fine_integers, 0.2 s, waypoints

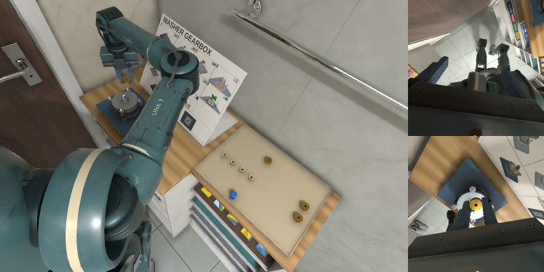R 563 -119 132, -1 0 -100, 20 -98 0, 25. L 241 243 453, 0 0 -100, 0 -100 0, 110. Base. Camera -56 -344 679, 57 -7 -82, -2 -100 8
56334,-11860,13222,-31238,-3078,166,2462,24057,24337,45336,-31415,-11,-7,11000,0,0,0

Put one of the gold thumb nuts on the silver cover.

57238,-10965,11322,-31187,-3441,33,1343,24051,24306,45343,-31421,-12,1,11000,-1,0,2
